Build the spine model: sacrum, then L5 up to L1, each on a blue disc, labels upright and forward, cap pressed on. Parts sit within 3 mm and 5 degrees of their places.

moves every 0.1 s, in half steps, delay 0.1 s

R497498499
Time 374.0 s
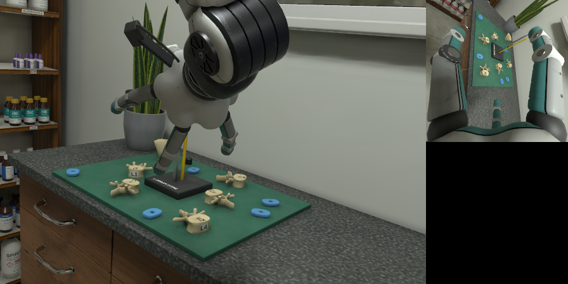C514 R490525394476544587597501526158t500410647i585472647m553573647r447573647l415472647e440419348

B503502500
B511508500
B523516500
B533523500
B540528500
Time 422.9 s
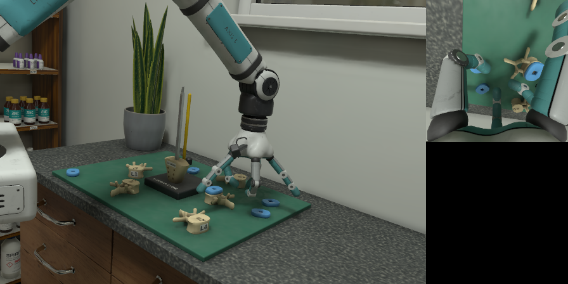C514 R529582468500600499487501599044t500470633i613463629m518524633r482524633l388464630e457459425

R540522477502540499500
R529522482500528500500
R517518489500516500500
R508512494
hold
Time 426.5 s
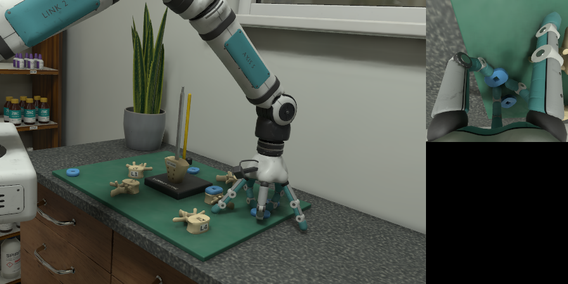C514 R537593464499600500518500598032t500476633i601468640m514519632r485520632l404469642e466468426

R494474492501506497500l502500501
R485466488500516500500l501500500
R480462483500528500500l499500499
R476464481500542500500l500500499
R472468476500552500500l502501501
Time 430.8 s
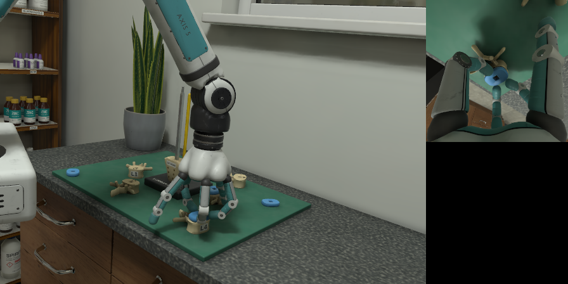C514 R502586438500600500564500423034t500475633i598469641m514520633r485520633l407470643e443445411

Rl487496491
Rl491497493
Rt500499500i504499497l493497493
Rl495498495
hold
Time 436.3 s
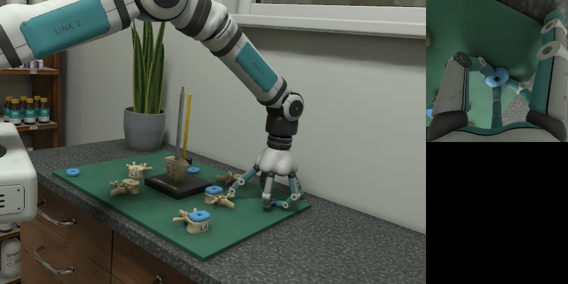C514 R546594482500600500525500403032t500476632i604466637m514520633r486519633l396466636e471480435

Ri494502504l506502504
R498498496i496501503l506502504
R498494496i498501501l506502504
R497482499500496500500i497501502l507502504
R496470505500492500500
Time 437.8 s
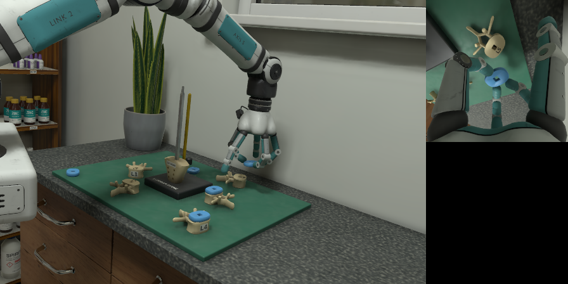C514 R532577504500600499591500459032t500476632i598468641m514520633r486519633l406470643e461475442

R476528533502460499500
R483528524502472499500
R490524512501484502500
R496516505
hold
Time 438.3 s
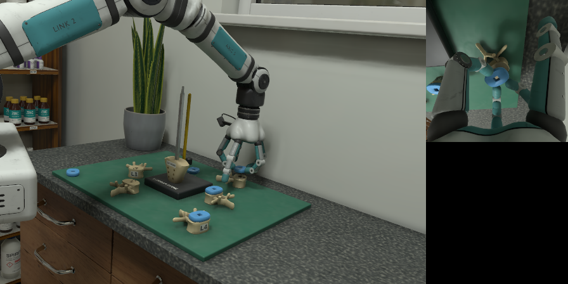C514 R528583511499600500598500481032t500476632i598468641m514520633r486519633l407470643e461479446

Ri499500501m499496498
R498496496
hold
Ri503499498r501496498
R501502497502500499500
R503506496
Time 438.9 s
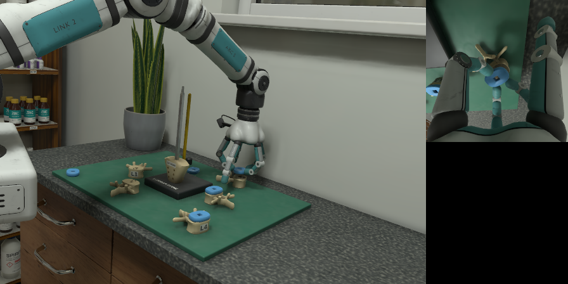C514 R528584511499600500598501481032t500476633i599468641m515519633r486519633l407470643e461479446

R504508495503500501500i502499498
R503510496504500503500
R501508497503500501500
R499504498i497501502
R498502496
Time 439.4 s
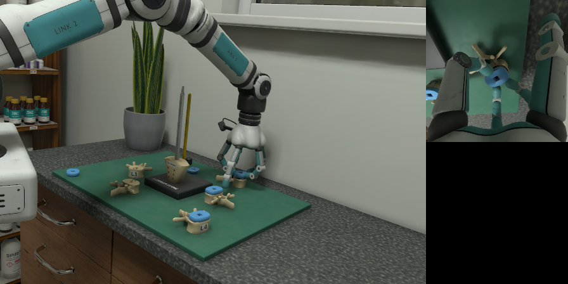C514 R529587511499600502598502481032t500476633i601467639m515519633r486519633l407470643e462480446

hold
hold
hold
hold
Rt500502499m499498499r501498499
Rt500500501m500499500r500499500
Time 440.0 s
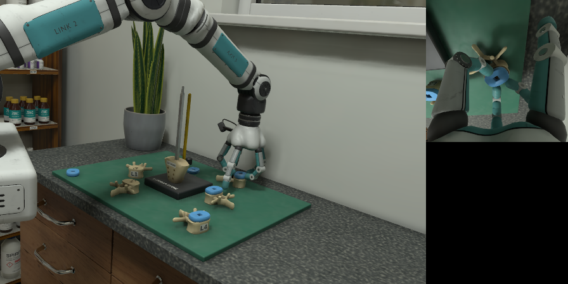C514 R529587511499600502598502481032t500476633i598468641m515519632r486519633l407470643e462480446

Rt500499500m500501500r500501500
Rt500499500m501501500r499501500
R499498498t500498500m501501500r499501500
Rt500498500m501502500r499501500
Rt500495500i501500499m503504500r497504500l499500499
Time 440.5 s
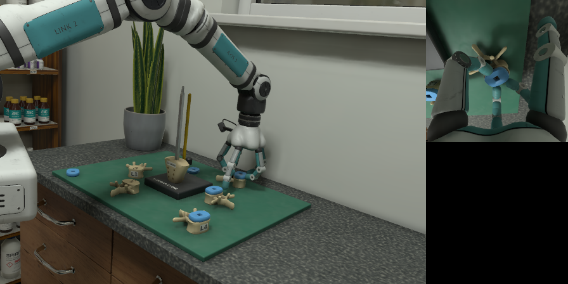C514 R529587511499600502598502481035t500474633i598468641m515520633r485520633l407470643e462480446

Ri508498494l490497494
Rt500498500i511497492l486495491
Ri511496491m500501500l486495490
Ri508497493r500501499l490496492
hold
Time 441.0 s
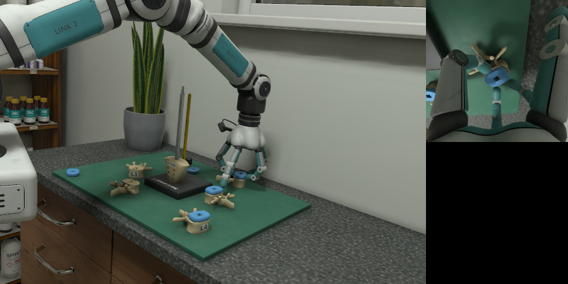C514 R529587511499600502598501481043t500470633i608465633m518524633r482524633l393465634e462480446

Ri503499497l496499497
hold
Rl499500499
R500496496
R500492496i501500500
R501484497500504500500t500497501m502502501r498502501
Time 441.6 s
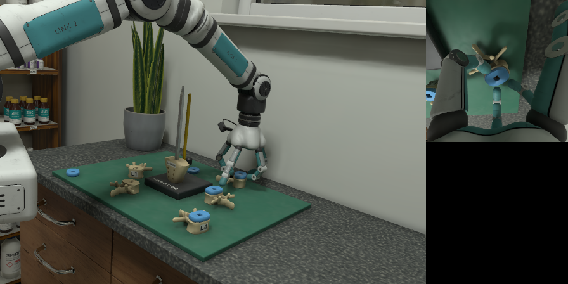C514 R529587510499600502598501481044t500470633i612463629m518524633r482524632l388464629e462480446

R501478497500510500500m502503501r498503501
R501474497500520500500
R500474496500532500500
R494478501500544500500
R483486507498554501500
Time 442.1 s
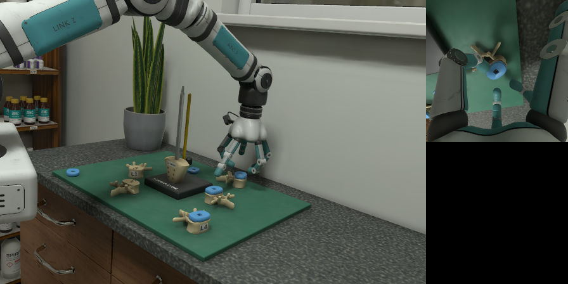C514 R529581510499600502593501462050t500467634i613463629m519527634r481527633l387464629e461478445

R471490513498560501500
R463494519498562501500
R454496524500562500500
R447498528500560500500
R443500530500560500500
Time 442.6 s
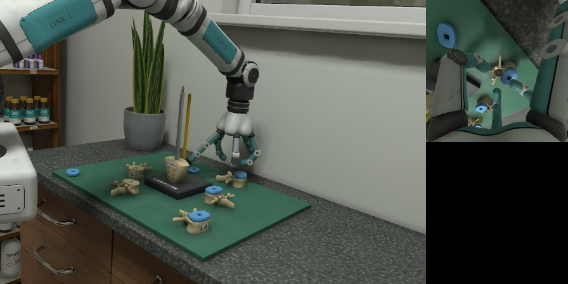C514 R520580516500600501558501418050t500467634i613463629m519527634r481527633l387464629e457475447

R440502531500562500500
R438506532498562501500
R441508533498562501500
R445512529500560500500
R450516526500556500500
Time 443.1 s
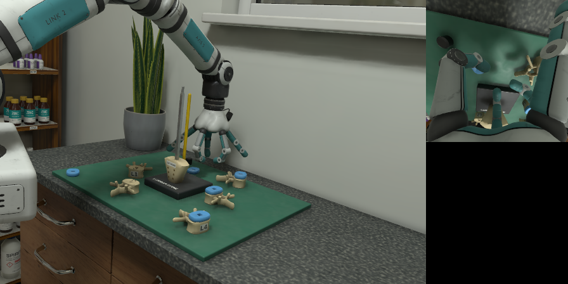C514 R504582525500600500504500400050t500467634i613463629m519527634r481527633l387464629e450473452

R459516521500546500500
R469518514500536500500
R481518507501524502500
R490514503
R496508500502504499500
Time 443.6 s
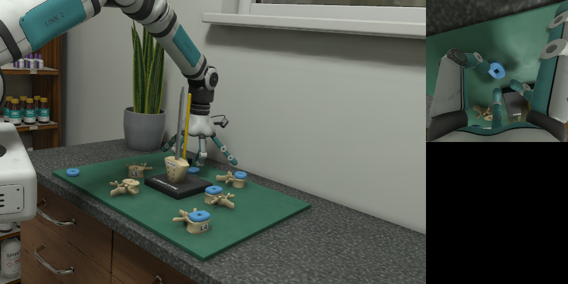C514 R495588530500600500469500405050t500467634i613463629m519527634r481527633l387464629e446475456

hold
R498498496500500500500
hold
hold
R503504496
R503510496
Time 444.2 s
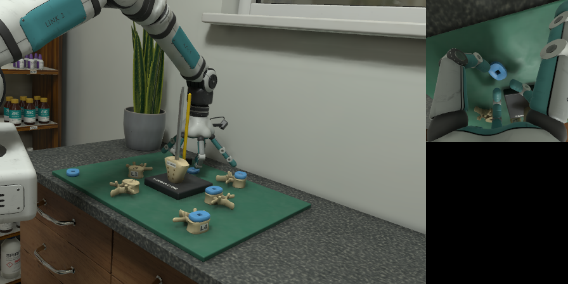C514 R495588530500600500469500405050t500467634i613463629m519527634r481527633l387464629e446475456

R503518496
R501522497
R501518497
R499508498
R498502496
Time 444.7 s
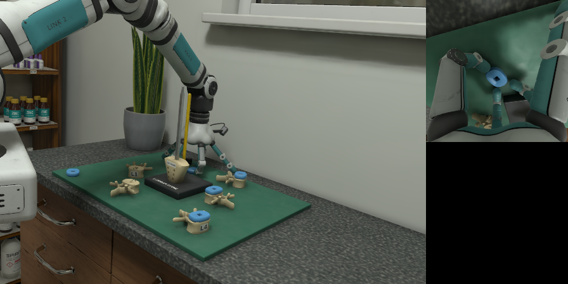C514 R496593530500600500469500405050t500467634i613463629m519527634r481527633l387464629e447478457

hold
hold
Rt500502499m499498499r501498499
Rt500505499m497496499r503495499
Rm497496499
Rm497496500r503496500
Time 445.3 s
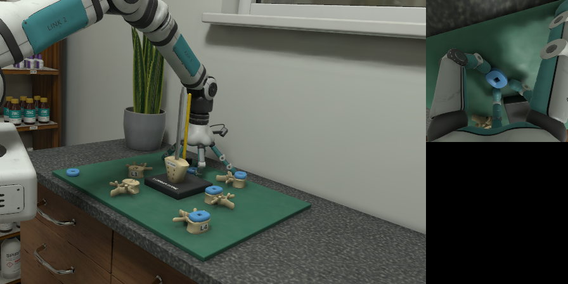C514 R495594530500600500469500405046t500470633i613463629m518525633r482525633l387464629e447478457

Rt500496500m497496500r500501500
Rt500497500m499499499r501499499
Rt500501499i498501502m499499498r502498498l503501503
Ri494502505m499499498l506502505
Rt500503498i493502506m499498499r502497499l506502505
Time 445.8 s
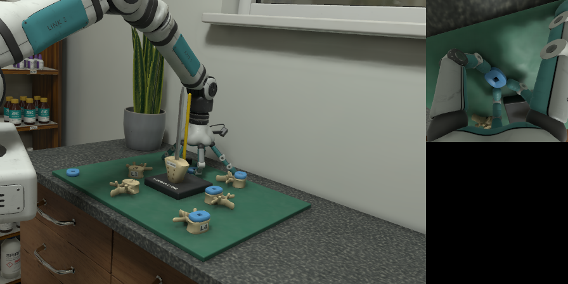C514 R495594530500600500469500405041t500469633i613464629m516522632r483523632l388464630e447478457

Rt500503498i494502505m498497499r502496499l506502505
Ri494502505l506502505
Ri494502505l506502505
Ri494502504r502497499l506502504
Ri497501502
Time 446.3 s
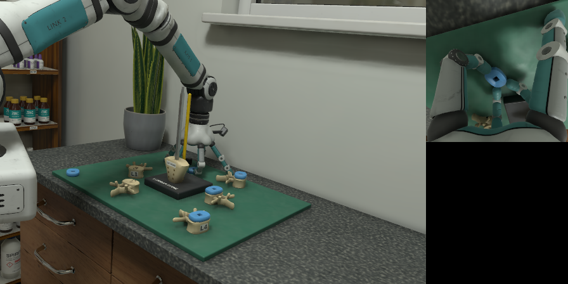C514 R495594530500600500469500405039t500470632i604466637m515520632r484521632l396466637e447478457

R499498498
R498494496i496501503l506502504
R497484495500498500500
R492472493500494500500l506502504
R483462489500484500500i499500500
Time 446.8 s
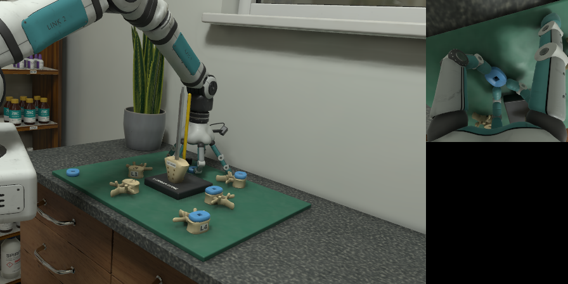C514 R495592530500600500469500405038t500470632i601468639m515520632r484521632l401468640e447477457

R476458483500472500500
R467458481500458500500
R461464477500448500500i497501502
R458470475500444500500
R457474473500442500500
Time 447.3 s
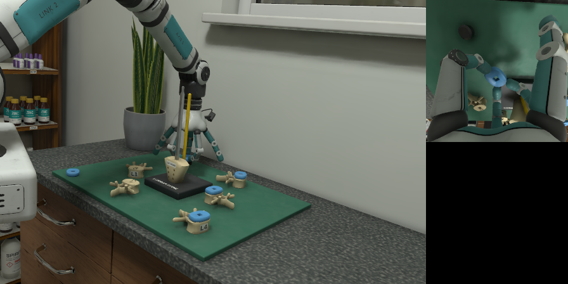C514 R488583526500600500500500400038t500470632i599468640m515520632r484521632l405469642e442467452

R457478473500440500500
R455484474498440501500
R455488474498440501500
R455492474500440500500
R457496473500440500500
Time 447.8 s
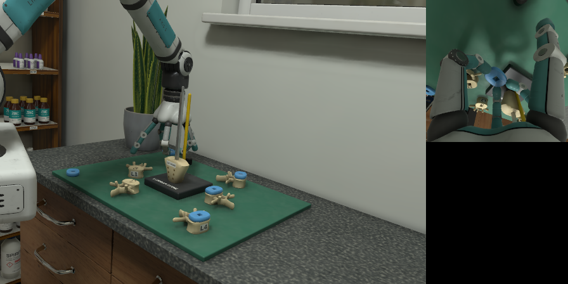C514 R476578520500600500554500416038t500470632i596469642m515520632r484521632l405469642e435458446

R457498473500440500500
R458502475501440502500
R458504475501440502500
R458510475498442501500
R460512476498448501500
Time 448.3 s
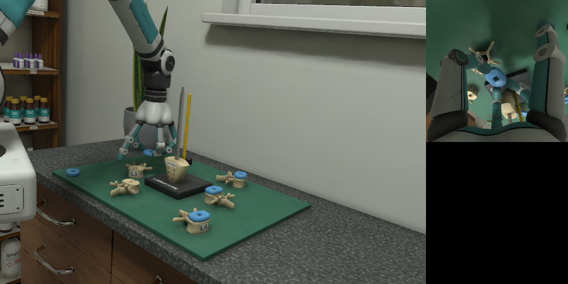C514 R465578513500600500591500458038t500470632i596469642m515520632r484521632l405469642e429452441

R467516479500462500500
R476516483500474500500t500502500m498498499r503497498
R486514490500486500500
R493512495501494502500
hold
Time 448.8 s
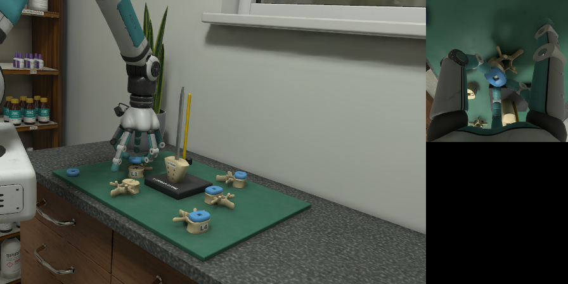C514 R457583509500600500599500490038t500470633i596469642m515520632r485521632l405469642e426451440

hold
hold
hold
R500504496501500502500
R503508496502498504500
R504510495
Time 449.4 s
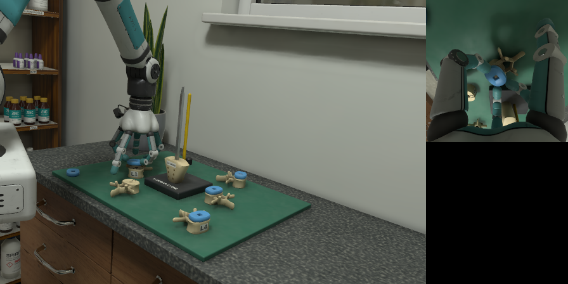C514 R457585508499600500600501491038t500469633i596469642m515520632r486521632l405469642e427452441

R503508496501500502500
Rt500504497m500498499r500498498
hold
hold
Rt500501500m499499500r501498500
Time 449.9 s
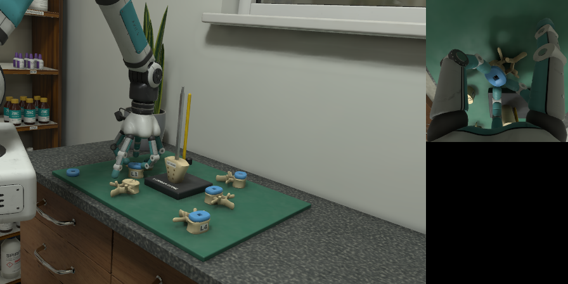C514 R457586508497600501600503491038t500470633i596469642m515520632r485521632l405469642e428452441

Rt500499501m499500500r501500500
hold
Rt500498500m500501500r500501500
Rt500497500i506498496m503504500r497504500l494498496
Rt500497501i511497492m504506502r496506502l489496492
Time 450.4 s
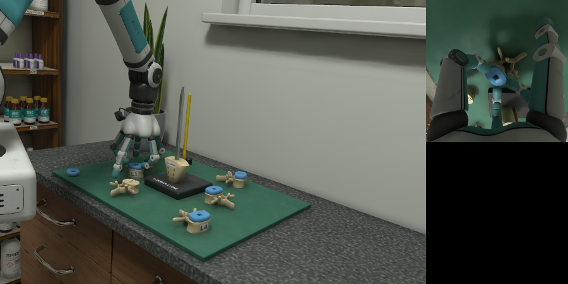C514 R457586508497600501600503491039t500469633i596469642m515520632r485521632l405469642e428452441

Rt500499501i511496492r496505502l488496491
Ri510497492m502503501l489496491
Ri507497494l492497494
Rm501501500l495498496
Ri503499497
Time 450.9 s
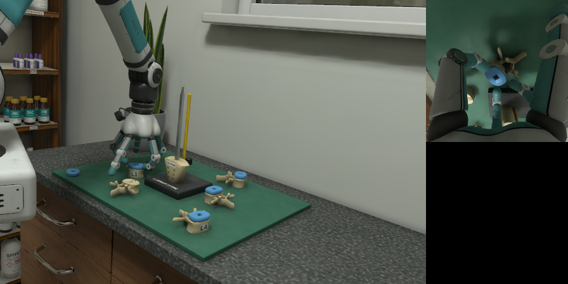C514 R457586508497600501600503491049t500467634i610464632m519526634r481526634l390464632e428452441

Rl499500499
hold
hold
R499496498l498499498
R498490496l497499497
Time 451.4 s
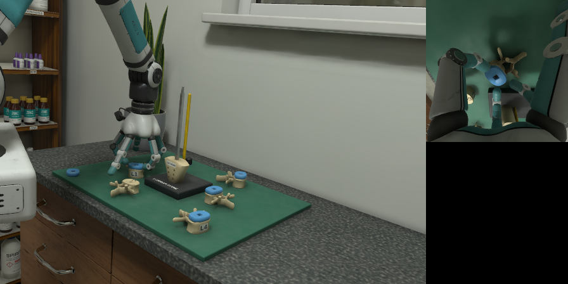C514 R457586508497600501600503491050t500467634i612463629m519527634r481527634l389464631e428452441

R491482496500498500500
R478476493500494500500t500502498m499499499r501499499l499500499
R460474492500490500500t500502499
R443474487500486500500t500505497i497501503m497496498r503496498l501500500
R426480484499480498500t500502499i501500500m499498499r501498499l498499498
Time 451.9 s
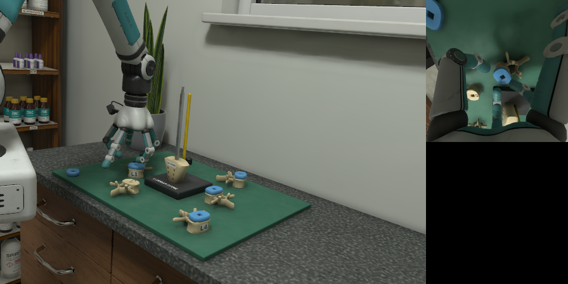C514 R451581507498600501600503497047t500469633i612463629m519526633r482526633l389464631e425449438

R415490484501476497500t500502498i499500501m498497498r502497498l498499498
R408500483501476497500t500498501i501500499m500500501r500500501l496499496
R408508483500476500500m499499500r500499500l498499498
R415518484500476500500t500502500i500501500m498497499r502497499l500501500
R425524485500478500500t500499500i503499497m500501500r499501500l497499497
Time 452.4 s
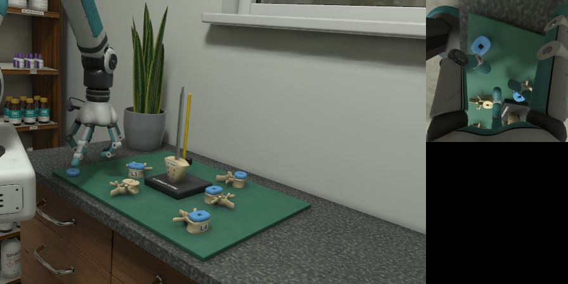C514 R427581503500600500598500519043t500469633i610464632m517523632r483523632l390464632e414445434

R439526487500484500500t500500501
R457524491500490500500t500499500i504498496
R477520494i504499496
R491512496i503499497l497499497
R498506496
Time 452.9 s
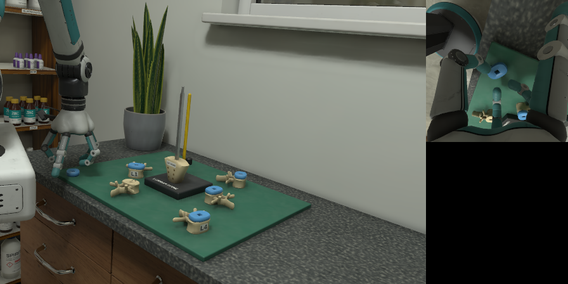C514 R415587501500600500596500529044t500470632i611464631m517524632r482524632l389464631e409446436

hold
R499498498500498500500
hold
hold
R502504499
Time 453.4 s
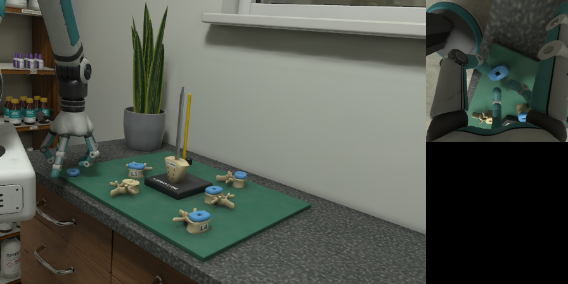C514 R415588501500600500595500530044t500470632i611464630m517524632r482524632l388464630e409446437

R504512500
R504520500
R502522499500502500500
R499518498
R499510498
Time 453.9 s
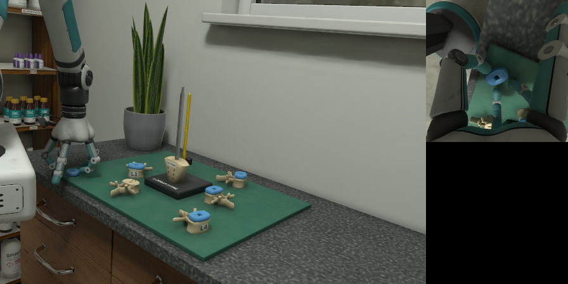C514 R416593502500600500596500529044t500470632i612464630m517524632r482524632l388464630e410448440

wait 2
Ri501499499m500499500r501499500l499500499
Rt500503500m498496500r503496500
hold
Ri501500499m497496500r503496500l498499498
Rt500505500m497496500r503496500
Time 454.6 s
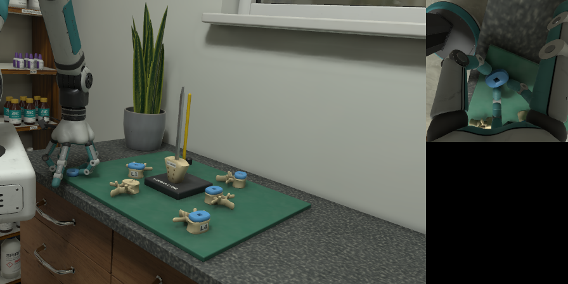C514 R416594502500600500596500529039t500472632i612463630m516522632r484522632l390464631e410449441

Rm497496500r503496500
Rt500504500m497496500r503496500
Rt500500499m499499499r501499499
Rt500502498i499500500m498498498r502498498l501500501
Ri496501503m498498497r502498497l505502504
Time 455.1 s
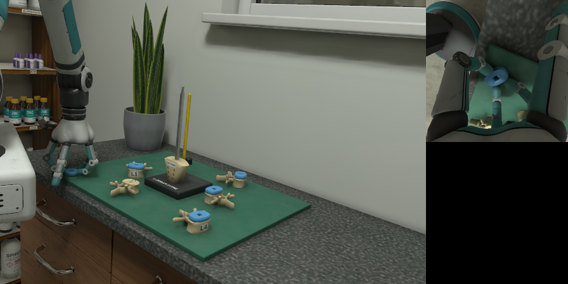C514 R416593502500600500596500529031t500475632i611464631m513518633r486519633l388464630e410449441

Rt500504498i495502504m498497498r502497498l507502506
Ri497501503l506502505
Ri499501501l506502505
Rl505502504
hold
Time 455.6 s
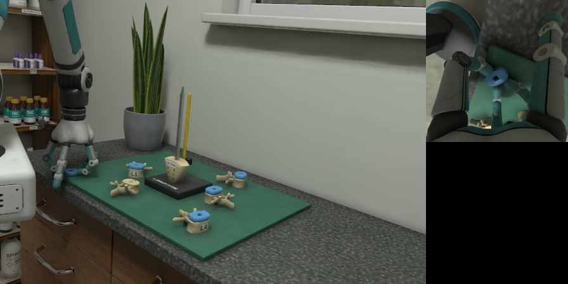C514 R415593502500600500596500529031t500475632i603467638m513519632r487519632l396466637e410449441

Ri499500500l501500500
R501496497
R501492497i498500502l501500501
R506482495501498502500i495502503l504502503
R513472491501494502500
R529462482500486500500i497501502l499500499
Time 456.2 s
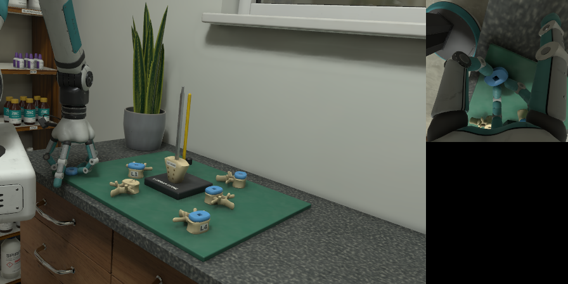C514 R416592501500600500595500530031t500475632i600467639m513519633r487519633l399467639e410448440

R547456473499478498500i497501502
R566456466500468500500
R582460457500460500500
R590470453500454500500
R592480452499452498500
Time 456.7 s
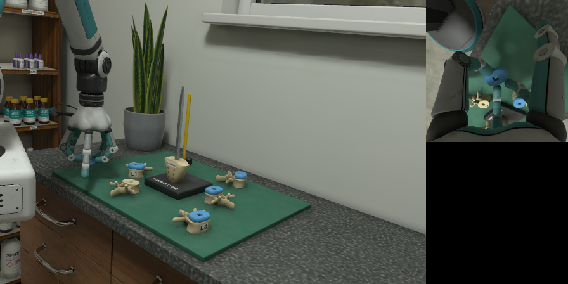C514 R431581494499600500585500552031t500475632i595469643m513519633r487519633l402469642e414442428

R589494454499454498500
R583506456499456498500
R569514464499466498500
R549518472499476498500
R527516483499486498500
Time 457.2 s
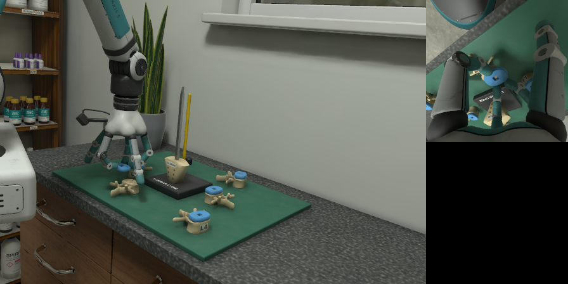C514 R453581483499600500558500581031t500475632i595469643m513519633r487519633l402469641e422442423

R511512492
R504506495m499496498r501496498
R501500497502500499500
hold
hold
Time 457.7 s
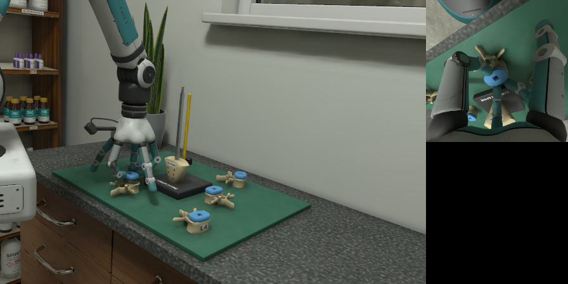C514 R458584481500600500553500585031t500475632i595469643m513518632r487519633l402469641e424443425

R500502500
R503506501
R503510501
R503510501
R502508499
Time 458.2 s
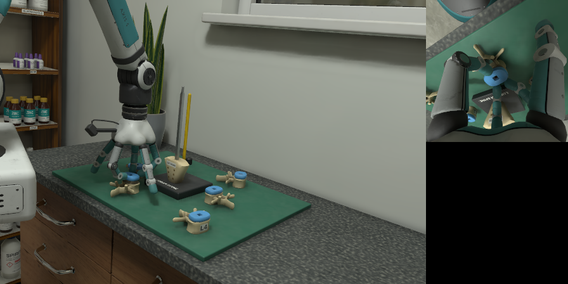C514 R458585481500600500553500585031t500475632i595469643m513518632r487519633l402469641e425443426

R502504499500500500500
R499502498
hold
hold
hold
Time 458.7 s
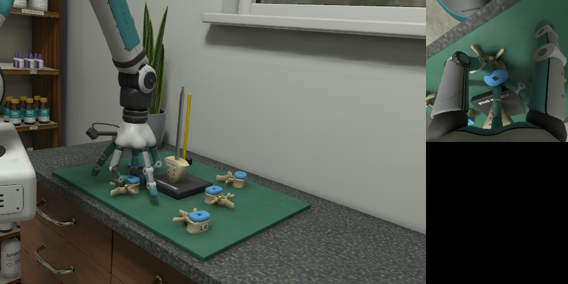C514 R458587482500600500553500585031t500475632i595469643m513518632r487519633l402469641e426444427

Rt500502499m500498499r500498499l498499499
Rt500501500m500499500r500499500l499500500
Rt500499500m500501500r500501500
Rm501501500r499501500
Rt500498500m501502500r499502500
Rt500497500i505498497m503504500r497504500l495498496
Rt500496500i511496492m504505500r496505500l494498496
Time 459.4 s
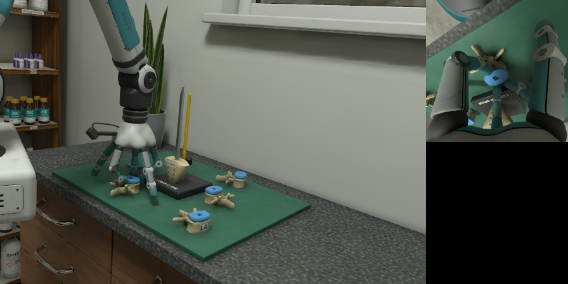C514 R458587482500600500553500585034t500473633i595469643m514520633r486520633l403469642e426444427

Ri511496492m503504500r497504500l489496492
Ri511497492l491497493
Ri508497493l495498496
Ri506498495l492497493
Rl492497493
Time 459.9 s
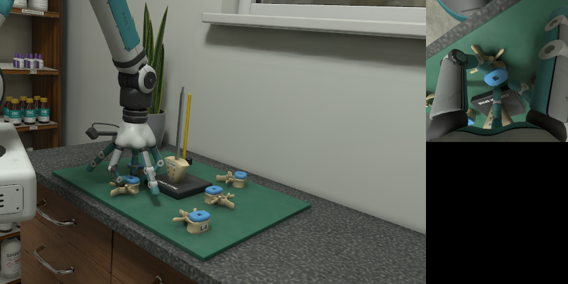C514 R458587482500600500553500585044t500470632i609465633m518524633r482524633l396466637e426444427

hold
Rl497499497
hold
R501494497
R501488497l498499498
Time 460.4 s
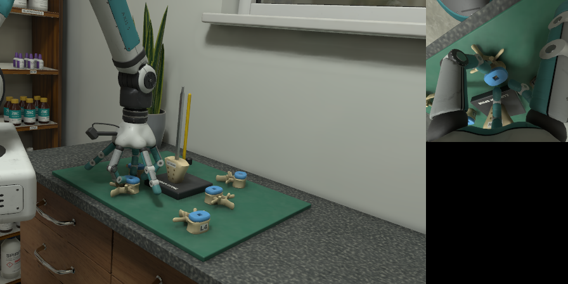C514 R458587482500600500553500585044t500470632i613463629m518524633r482524633l389464631e426444427

R499476498l497499497
R498460496
R498446496
R499438498
R499436498
